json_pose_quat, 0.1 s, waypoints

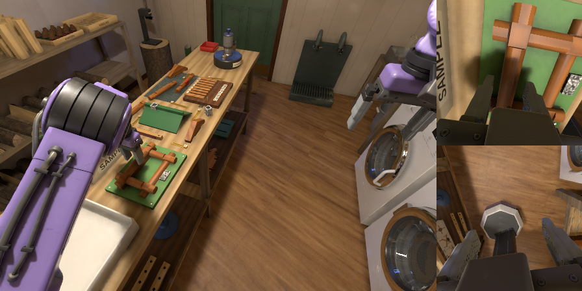R 481 -300 1208, 0 0 -100, -22 -97 0, 94. L 571 360 923, 0 0 -100, -27 -96 0, 46. Base. Camera 130 8 1489, 68 7 -73, 10 -100 0
{"right": {"position": [0.481, -0.300, 1.208], "rotation": [0.001, -0.994, 0.112, 0.001], "gripper": 0.094}, "left": {"position": [0.571, 0.360, 0.923], "rotation": [0.002, 0.991, -0.136, 0.000], "gripper": 0.046}, "base": [0.000, 0.000, 0.000]}

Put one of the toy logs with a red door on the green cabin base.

{"right": {"position": [0.480, -0.301, 1.208]}, "left": {"position": [0.559, 0.379, 0.981], "rotation": [0.001, 0.991, -0.136, 0.000]}, "base": [0.000, 0.000, 0.001]}
